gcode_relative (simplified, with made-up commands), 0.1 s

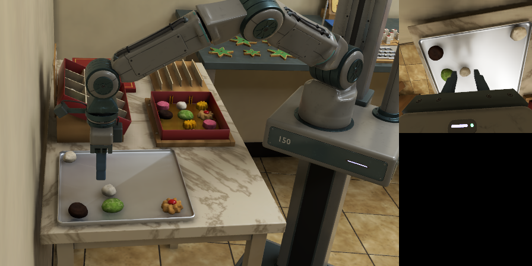R 589 -363 55, -1 0 -100, -81 -59 0, 40. Base. Camera 1488 283 755, -80 -37 -47, -46 88 10

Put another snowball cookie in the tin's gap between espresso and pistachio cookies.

G91 G1 X0.7 Y0.4 Z-0.2
